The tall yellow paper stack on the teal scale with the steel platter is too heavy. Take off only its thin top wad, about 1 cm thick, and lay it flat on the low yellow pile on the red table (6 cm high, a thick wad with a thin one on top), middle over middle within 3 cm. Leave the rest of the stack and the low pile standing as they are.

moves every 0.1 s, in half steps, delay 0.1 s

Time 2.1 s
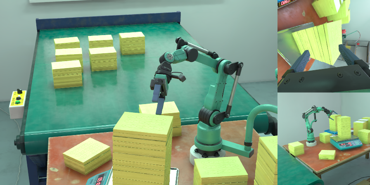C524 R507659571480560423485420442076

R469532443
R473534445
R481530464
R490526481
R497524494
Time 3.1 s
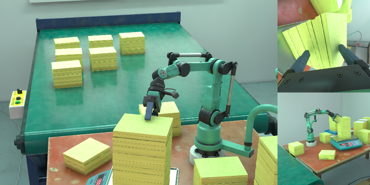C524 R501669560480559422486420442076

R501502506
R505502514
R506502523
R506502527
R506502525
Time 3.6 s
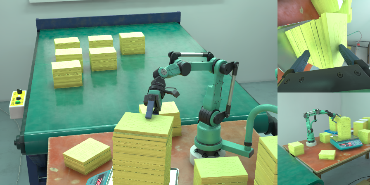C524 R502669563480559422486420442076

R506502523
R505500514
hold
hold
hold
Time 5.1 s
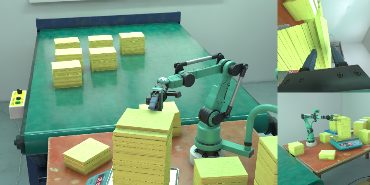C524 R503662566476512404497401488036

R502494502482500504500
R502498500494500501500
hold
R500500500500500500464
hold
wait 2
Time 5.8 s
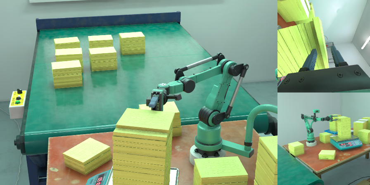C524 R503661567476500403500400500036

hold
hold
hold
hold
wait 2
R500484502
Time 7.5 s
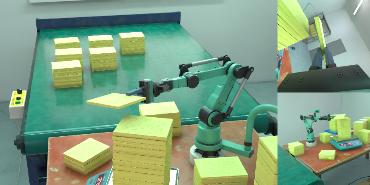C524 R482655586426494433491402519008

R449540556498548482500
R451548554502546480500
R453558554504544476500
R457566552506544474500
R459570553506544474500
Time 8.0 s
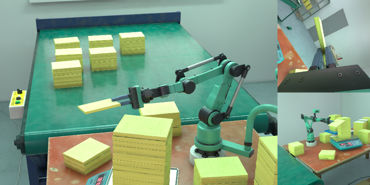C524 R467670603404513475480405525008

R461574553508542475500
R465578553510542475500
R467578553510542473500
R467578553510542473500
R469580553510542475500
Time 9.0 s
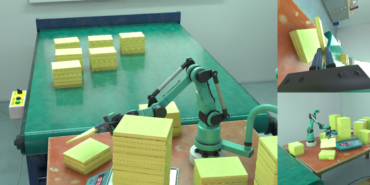C524 R451710630430552548459415533008

R491522513503512492500
R495510506
R500502502500502498500
hold
hold
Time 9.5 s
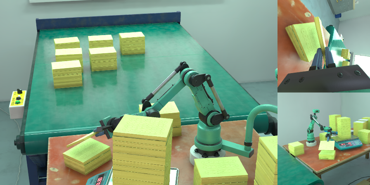C524 R450713632435555553457416534008

R496510504
R491522507
R489526509
R491528507
R494524503
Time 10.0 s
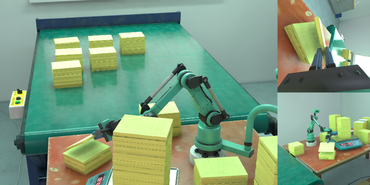C524 R448718634435554553458416534008

R498518502
R500512502
R500508500
hold
hold
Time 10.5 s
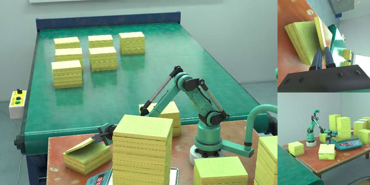C524 R447722634435554553458416534008

hold
R500500500498498500524
hold
hold
hold
hold
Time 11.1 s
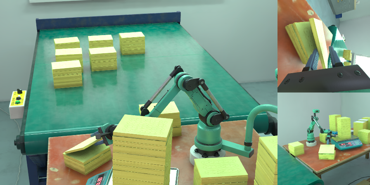C524 R448722634434555552457416534032

hold
R500504500
R502512498
R505524494
R509536493
R509542493
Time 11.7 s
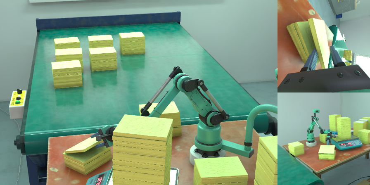C524 R448724634434555552457416534032

R507546495
R504542498
R502530500
R507514495500502500523
R519504486
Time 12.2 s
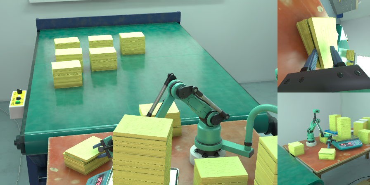C524 R450735632434554552458416534032

R526492478500500498533
R530482475
R528470476498500498534
R526456480498500498500
R522446484498500498500
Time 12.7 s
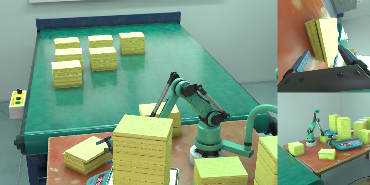C524 R456732627435555552457417535076

R515440487
R511442491498500498500
R507452495
R502470498
R500486500
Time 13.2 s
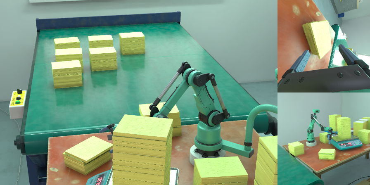C524 R460716624436558551455418536076

hold
R500500500
hold
hold
hold
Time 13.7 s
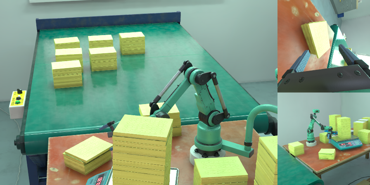C524 R460715624436557551455418536076

hold
hold
hold
hold
hold
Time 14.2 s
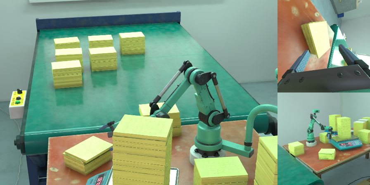C524 R460715624436557551455418536076

done
